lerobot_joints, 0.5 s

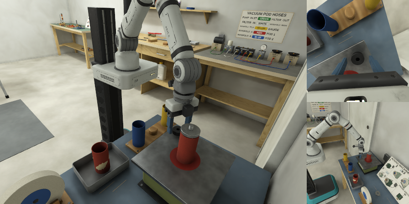R joints 26 43 96 0 41 0, 578 -248 159, 1 0 -100, 44 90 0, 68. Torso joints 582. Base. Camera 791 -710 549, -51 70 -50, 79 61 5
{"j1.pos": 25.6, "j2.pos": 43.4, "j3.pos": 95.7, "j4.pos": 0.3, "j5.pos": 40.5, "j6.pos": 0.1, "grip.pos": 62, "t1.pos": 582.5, "forward.pos": 0.0, "left.pos": 0.0, "turn_left.pos": 0.0}

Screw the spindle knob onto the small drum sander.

{"j1.pos": 25.6, "j2.pos": 44.6, "j3.pos": 95.9, "j4.pos": 0.3, "j5.pos": 39.1, "j6.pos": 0.0, "grip.pos": 62, "t1.pos": 582.5, "forward.pos": 0.0, "left.pos": 0.0, "turn_left.pos": 0.0}
